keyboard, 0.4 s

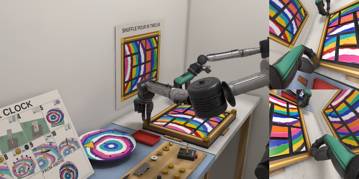R 248 525 1450, -4 100 -1, -96 -5 -27, 0, tips 25 49 119, 23 58 126, 6 57 124, -10 42 57, -22 41 52. L 59 530 1175, 0 100 3, 8 3 -100, 13, tips 21 -34 124, 24 -62 125, 4 -63 125, -10 -43 56, -22 -42 51. Base. Camera 574, 0 32 95, 100 -1 0

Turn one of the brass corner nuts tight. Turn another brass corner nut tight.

R> thumb 0 -2 1 index 0 1 0 ring 0 0 3 little -1 -1 2 L> e11 x13 B 0 0 -0.1
